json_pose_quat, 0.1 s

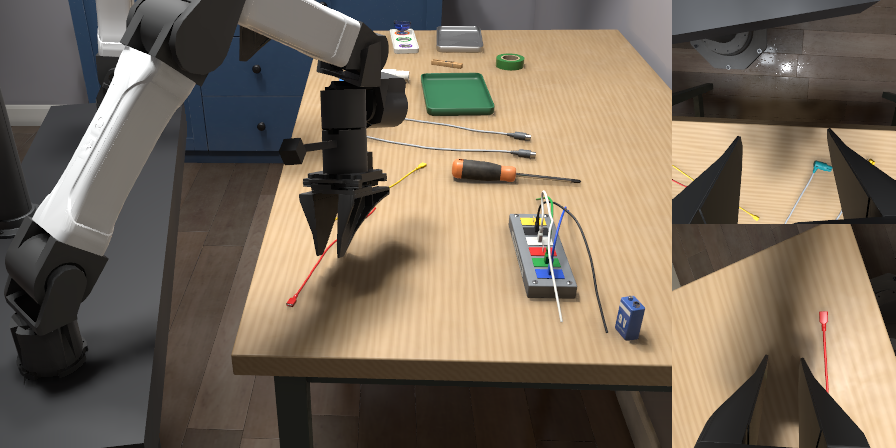R 368 -149 866, -4 -36 -93, -79 58 -19, 28. L 285 285 992, -11 2 -99, 5 100 1, 75. Camera 283 -933 1369, 10 85 -51, 99 -13 -2
{"right": {"position": [0.368, -0.149, 0.866], "rotation": [0.098, 0.433, -0.882, 0.157], "gripper": 0.028}, "left": {"position": [0.285, 0.285, 0.992], "rotation": [0.054, -0.025, -0.998, -0.006], "gripper": 0.075}}

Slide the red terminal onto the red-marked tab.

{"right": {"position": [0.338, -0.154, 0.852], "rotation": [0.186, 0.478, -0.846, 0.146]}}
